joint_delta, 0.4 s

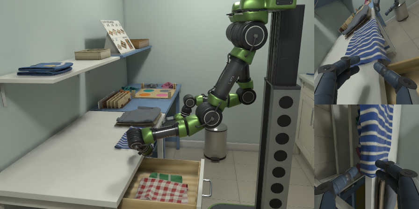R joints -11 -16 108 -1 -75 2, 503 -144 821, 83 13 -54, 53 9 84, 36, tips 0 -27 146, 12 26 147, -12 26 147. L joints 17 20 61 37 -108 -56, 577 173 843, 33 -87 -37, -74 0 -67, 28, tips 0 23 146, 12 -22 146, -12 -22 147. Torso joints 658. Base. Camera 242 1457 1451, 18 -94 -28, -98 -18 -3

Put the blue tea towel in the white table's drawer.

R494478521498501506502t500499500i500501500m500501500 L514509519500468505502i500498500m500500500 B500500500
